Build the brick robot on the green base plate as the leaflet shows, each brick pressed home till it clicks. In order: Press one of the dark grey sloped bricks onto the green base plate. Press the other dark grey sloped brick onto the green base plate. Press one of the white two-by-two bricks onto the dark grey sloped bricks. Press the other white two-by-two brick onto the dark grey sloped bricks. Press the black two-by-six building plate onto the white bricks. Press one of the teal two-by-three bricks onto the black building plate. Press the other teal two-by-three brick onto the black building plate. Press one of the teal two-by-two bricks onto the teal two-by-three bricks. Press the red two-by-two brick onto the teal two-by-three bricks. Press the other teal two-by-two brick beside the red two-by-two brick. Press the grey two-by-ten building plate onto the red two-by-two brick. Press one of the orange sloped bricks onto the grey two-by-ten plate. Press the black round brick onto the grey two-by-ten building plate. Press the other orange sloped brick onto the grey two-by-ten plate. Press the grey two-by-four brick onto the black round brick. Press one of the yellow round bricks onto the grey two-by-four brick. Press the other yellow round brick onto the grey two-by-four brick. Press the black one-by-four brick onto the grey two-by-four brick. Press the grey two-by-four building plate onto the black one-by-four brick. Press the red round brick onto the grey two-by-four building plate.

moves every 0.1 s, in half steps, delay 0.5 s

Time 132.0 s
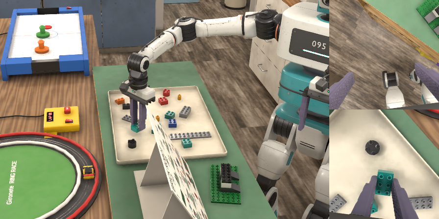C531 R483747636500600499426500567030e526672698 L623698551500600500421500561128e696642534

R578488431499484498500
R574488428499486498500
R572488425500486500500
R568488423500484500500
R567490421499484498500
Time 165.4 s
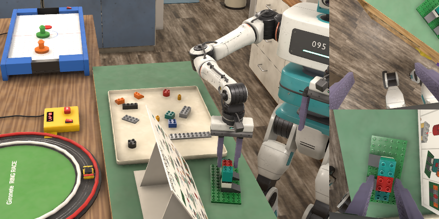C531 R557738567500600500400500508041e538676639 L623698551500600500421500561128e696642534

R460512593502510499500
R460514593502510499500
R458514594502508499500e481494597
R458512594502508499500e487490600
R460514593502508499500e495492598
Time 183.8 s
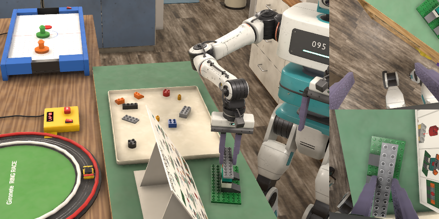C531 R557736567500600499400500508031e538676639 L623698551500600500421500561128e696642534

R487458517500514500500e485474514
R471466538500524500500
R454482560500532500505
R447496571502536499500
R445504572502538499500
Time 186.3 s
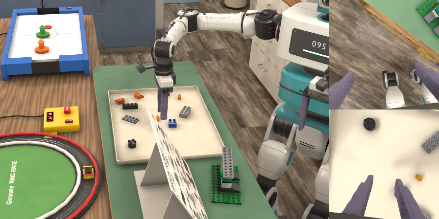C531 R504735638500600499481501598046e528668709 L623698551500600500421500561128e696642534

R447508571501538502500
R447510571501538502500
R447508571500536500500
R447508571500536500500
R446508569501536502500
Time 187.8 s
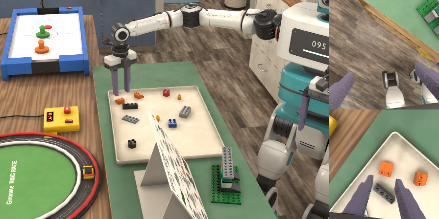C531 R461745696500600499579500561046e532666718 L623698551500600500421500561128e696642534

hold
R501516502e499496498
R501530502
R500530500502500499500
R501522502
R502512499
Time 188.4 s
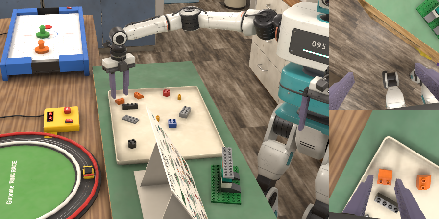C531 R459749697500600499586500552046e531668716 L623698551500600500421500561128e696642534

R500506500
hold
hold
R500500500500500500460
R500500500500500500460
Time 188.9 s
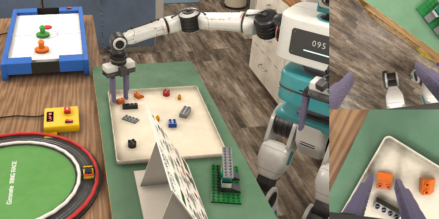C531 R459755698501600500586499552046e530670714 L623698551500600500421500561128e696642534

R500500500500500500460
hold
R500500500500500500467
hold
hold
hold
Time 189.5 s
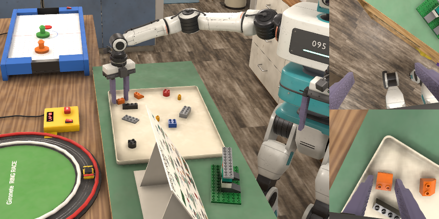C531 R459756698500600500586500552044e530670714 L623698551500600500421500561128e696642534

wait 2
R500474500
R502448496500498500500
R516440476500486500500
R533448453500472500500
R543462435500464500500
R550476427499464498500
R552486423499464498500
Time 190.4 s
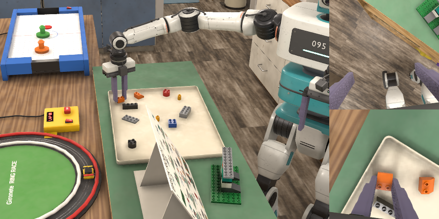C531 R459752698500600500586500552030e531669714 L623698551500600500421500561128e696642534

R552488423499464498500
R552488423499464498500
R551490421499464498500
R551490421499466498500
R554490422499466498500
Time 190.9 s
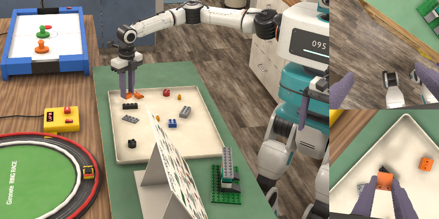C531 R470741682499600500568500574030e533664721 L623698551500600500421500561128e696642534

R552490423500464500500
R552490423500464500500
R552488423499464498500e484510461
R551488421499464498500e482510455
R552490423500464500500e483510452
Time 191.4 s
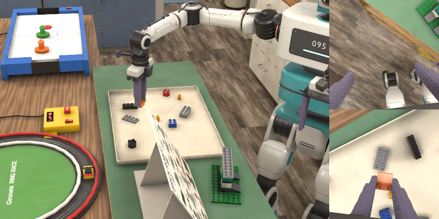C531 R484738661500600500539500592030e532665719 L623698551500600500421500561128e696642534

R552490423500464500500e485510451
R552488423499466498500
R552490423499466498500
R552490423500464500500
R551490421500464500500
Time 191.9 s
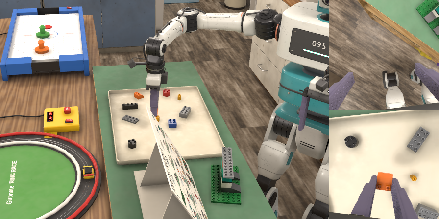C531 R498735639500600500505500600030e528668709 L623699551500600500421500561128e696642534

R551490421500464500500
R552490423500464500500
R552488423498466501500
R552488423498466501500
R552490423500464500500
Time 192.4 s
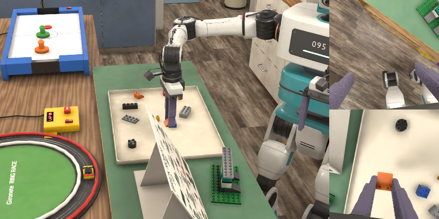C531 R512732618500600500472500596030e525671694 L623698551500600500421500561128e696642534

R549490422499464498500e514490422
R550490424497464499500
R552488423498464501500
R552490423498466501500
R551488421498466501500
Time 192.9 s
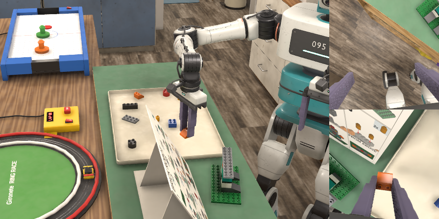C531 R525729598500600500444500583030e525673673 L623698551500600500421500561128e696642534

R552490423500464500500
R550490424500464500500
R548494428498464501500
R543498435498464501500
R534508447498466501500
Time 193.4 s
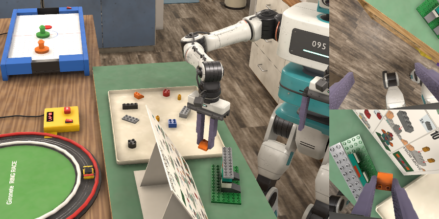C531 R540726575500600500418500557030e531671651 L623698551500600500421500561128e696642534

R526516461498468501500
R515522477497474499500
R505522492497484499500
R500514500
R500504500500498500500
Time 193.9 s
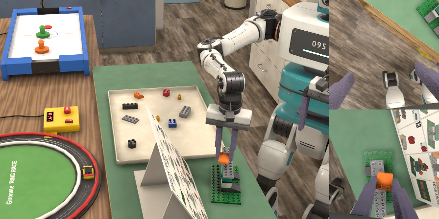C531 R553724555500600501403500525030e544668630 L623698551500600500421500561128e696642534

R500500500
R500500500
hold
R500506500
R500514500
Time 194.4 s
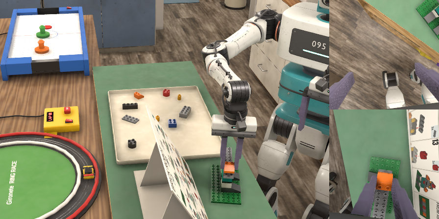C531 R556729551500600499400500509030e548669626 L623698551500600500421500561128e696642534

R500512500
R500506500
R500504500
R500506500
R500510500e499496498
R500514500
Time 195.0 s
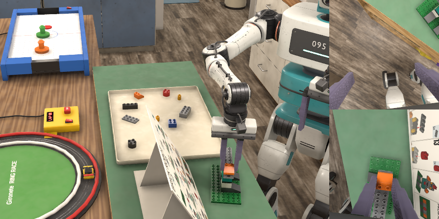C531 R556731551500600500400500508030e548670626 L623698551500600500421500561128e696642534

R500518500
R500520500
R500516500
hold
hold
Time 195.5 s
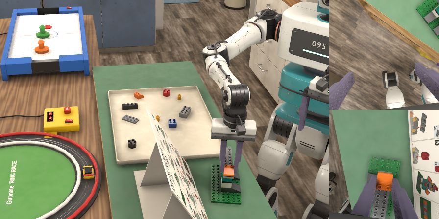C531 R556732551500600500400500508030e548670626 L623698551500600500421500561128e696642534

R500508500
R500502500502500499511
R500500500
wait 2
R500496500
R499474503
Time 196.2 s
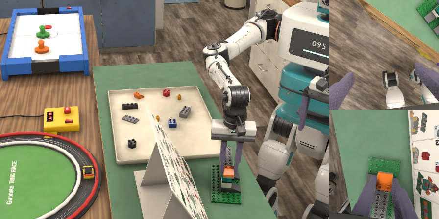C531 R556733551500600500400500508030e548670626 L623698551500600500421500561128e696642534

R495452512500498500500
R483456545498494501500
R468476579500490500505
R459496596502488499500
R460508601502488499500
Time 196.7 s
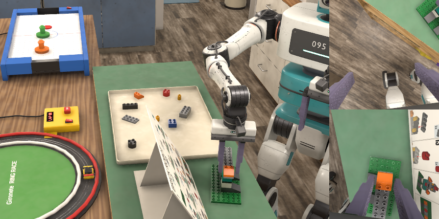C531 R556732551500600500400500508041e548670626 L623698551500600500421500561128e696642534

R458512602502488499500e447510599
R452514600502488499500e456504598
R449516598502488499500e465504598
R447518594502488499500e472502598
R443518592502488499500
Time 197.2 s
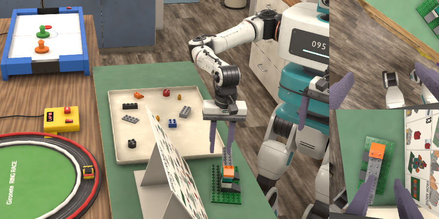C531 R549725569500600499400500501042e537669639 L623698551500600500421500561128e696642534

R439516589503488501500
R433518584503488501500
R427518578502488499500
R421520570502488499500
R416522562500488500500
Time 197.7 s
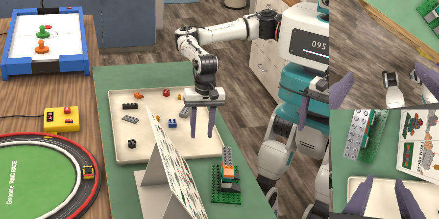C531 R535728595500600499401500489046e525671667 L623699551500600500421500561128e696642534

R408524549500488500500
R402524535501488502500
R399524513501488502500
R401524494501488502500
R411524483499488503500e495502445
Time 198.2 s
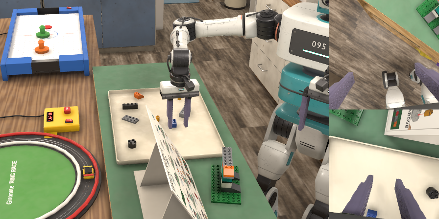C531 R518733615500600500402500479046e524670690 L623698551500600500421500561128e696642534

R424524478499488503500
R438526478499488503500
R455530483499488503500
R475530489499492503500
R491526493499496503500
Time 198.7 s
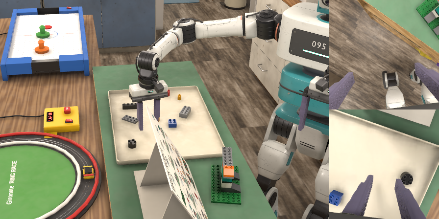C531 R492739622501600500405501468046e524672690 L623698551500600500421500561128e696642534

R498516497
R499506498501498502500
R500500500
hold
R500502500
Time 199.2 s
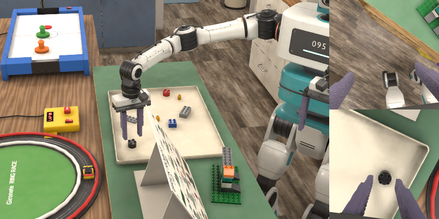C531 R477748618501600500409501458046e525674676 L623698551500600500421500561128e696642534

R500514500
R500528500
R500528500
R500522500
R499512498
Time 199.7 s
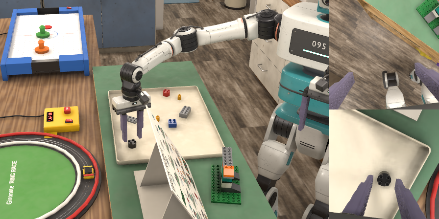C531 R477749618500600500410500457046e525675676 L623698551500600500421500561128e696642534

R500506500
hold
hold
hold
R500500500500500500460
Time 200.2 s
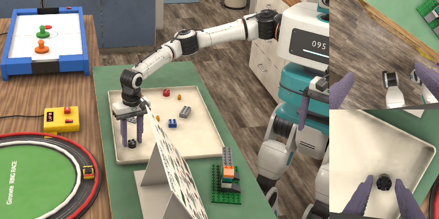C531 R477755618500600500410500457046e525677674 L623698551500600500421500561128e696642534

R500500500500500500460
R500500500500500500460
hold
R500500500500500500460
hold
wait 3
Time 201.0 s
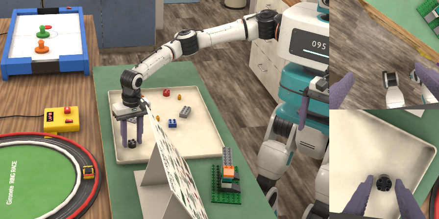C531 R477755618500600500410500457040e525677674 L623698551500600500421500561128e696642534

hold
R502474499
R506446499500502500500
R532434502500506500500
R562438507500510500500
R584450508500514500500e495478559
R597462508501514497500
R602470496500514496500
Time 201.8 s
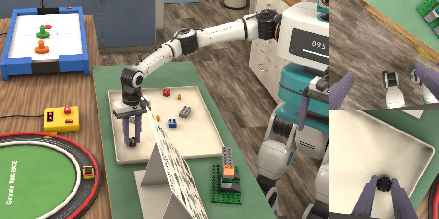C531 R477752618500600500410500457030e525676675 L623698551500600500421500561128e696642534

R603474481500514496500
R600476464501514497500
R594476451501512497500
R591478442501512497500
R585480436501514497500e499498436
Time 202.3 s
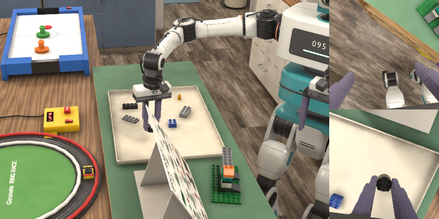C531 R497738619498600500406498467030e524671689 L623698551500600500421500561128e696642534

R580480432500514500500
R578480428500514500500
R575482423499512498500
R569484420499512498500
R565486417499514498500
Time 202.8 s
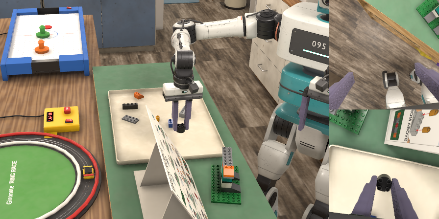C531 R522731607500600500402500479030e524671684 L623698551500600500421500561128e696642534

R562486419500514500500
R556490425498512501500
R547496435498512501500e533490434
R538506447498514501500e529494450
R528514458497514499500
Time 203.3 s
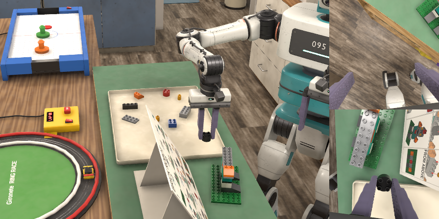C531 R543726586500600500400500492030e527671661 L623698551500600500421500561128e696642534

R516522476
R505524492500504500500
R502516499
hold
hold
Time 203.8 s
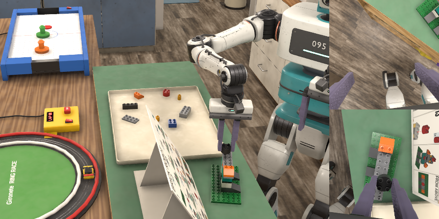C531 R556725569500600500400500505030e536670641 L623698551500600500421500561128e696642534

hold
R498506501
R498512501
R498512501
hold
R500504500
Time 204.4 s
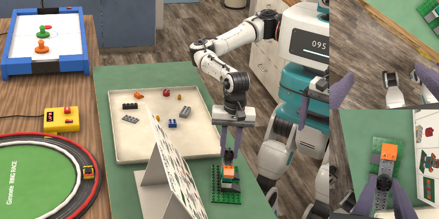C531 R557729566500600500400500508030e538672638 L623698551500600500421500561128e696642534

R500506500
R500510500
R500514500
R500518500
R500522500
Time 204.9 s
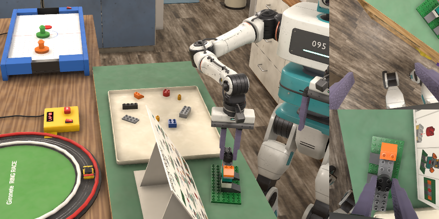C531 R557731567500600500400500508030e538673639 L623698551500600500421500561128e696642534

hold
hold
R500508500
R500502500500500500511
R500500500
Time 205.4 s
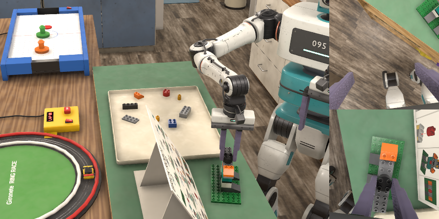C531 R557733567500600500400500508030e538674639 L623698551500600500421500561128e696642534

hold
hold
hold
hold
R500494500
R498474501500502500500
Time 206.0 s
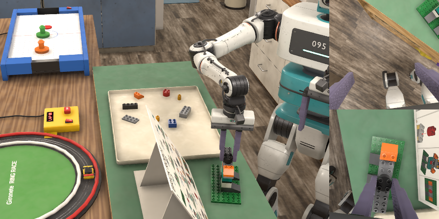C531 R557733567500600500400500508030e538674639 L623699551500600500421500561128e696642534

R494454510500504500500
R478460541500506500500
R458478571500510500505e457490569
R450496588502514499500
R450504592502514499500
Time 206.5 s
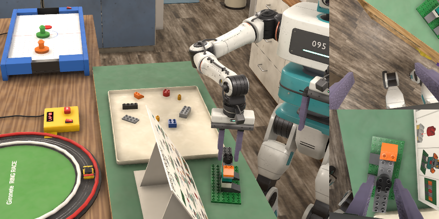C531 R557732567500600500400500508041e538673639 L623698551500600500421500561128e696642534

R451510594502514499500
R448514593500514500500
R447514592502514499500
R450514592502512499500
R450514592502512499500
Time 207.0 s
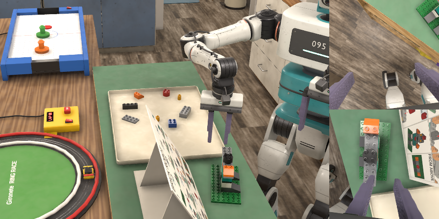C531 R548725583500600500401500517041e530670652 L623698551500600500421500561128e696642534

R450514592502514499500
R449512591503514501500
R449512591501512502500
R448514593500512500500
R448514593500514500500
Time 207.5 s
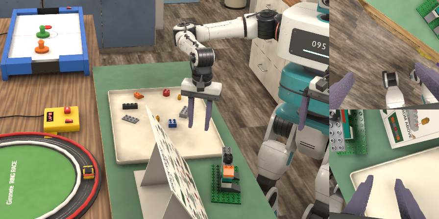C531 R536728606500600499404500528046e524672680 L623698551500600500421500561128e696642534

R450512592502514499500
R449512591502514499500
R449514591500514500500
R450514592501512502500
R450512592501512502500
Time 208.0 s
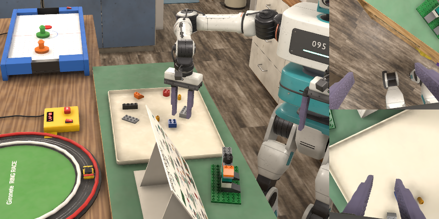C531 R520732634500600499409500541046e527668706 L623698551500600500421500561128e696642534

R449512591500514500500
R447514592500514500500e529480537
R450514592500514500500e526490531
R449512591501514502500e524486525
R449512591501512502500e517486518
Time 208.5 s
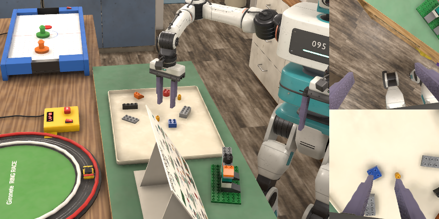C531 R506735659500600500415500552046e536660726 L623698551500600500421500561128e696642534

R450514592503512501500
R451514587500514500500
R456516579500514500500
R462518569501514502500
R470522552501512502500
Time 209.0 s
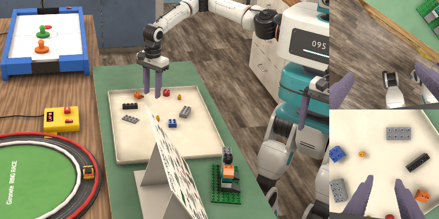C531 R492739685500600500423500563046e544655736 L623698551500600500421500561128e696642534

R478526538501512502500
R488528523501510502500
R493524509501506502500
R498514501
R500504500500502500500
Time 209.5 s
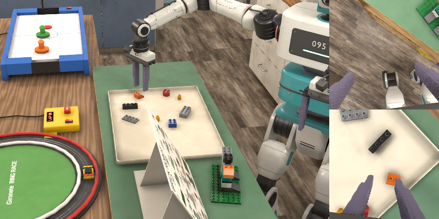C531 R481744706500600499431501573046e546654737 L623698551500600500421500561128e696642534

hold
hold
R500514500
R500528500
R500530500
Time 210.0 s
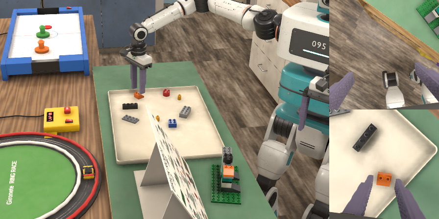C531 R478749710500600500436500577046e544655735 L623698551500600500421500561128e696642534

R500522500
R500512500
R500506500
hold
hold
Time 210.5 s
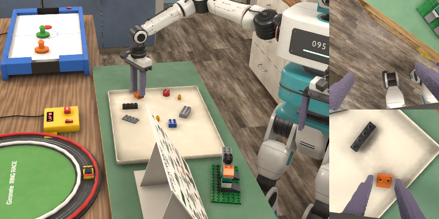C531 R478753710500600500436500577046e543656735 L623698551500600500421500561128e696642534

R500500500500498500460
R500500500500500500460
R500500500500500500460
hold
R500500500500500500469
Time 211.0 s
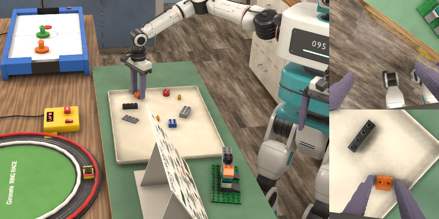C531 R478756710500600500436500577046e543656734 L623698551500600500421500561128e696642534

hold
hold
hold
hold
hold
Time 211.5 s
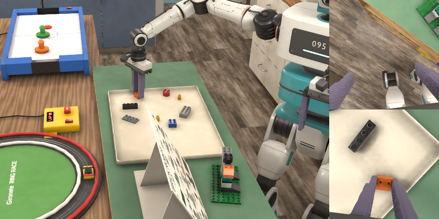C531 R478756710500600500436500577030e543656734 L623698551500600500421500561128e696642534

R500472500
R503446494
R518440471500494500500
R535446445502488499500
R549460425502486499500
R554474415499486498500e506502506
R556482411499486498500
R555486409499486498500
R556488411499486498500
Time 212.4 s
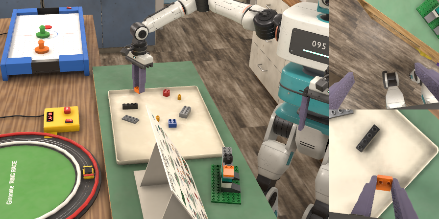C531 R480747708500600500435500576030e545654736 L623698551500600500421500561128e696642534

R557486408499484498500
R557486408499484498500
R556486411499486498500
R556486411500486500500
R556486411500486500500
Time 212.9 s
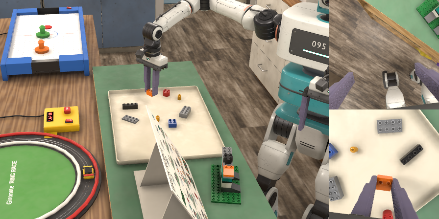C531 R494739685499600501425499566030e546654737 L623698551500600500421500561128e696642534

R555486409499486498500
R555486409499486498500
R556486411500486500500
R556486411500486500500e467522420
R556486411499486498500
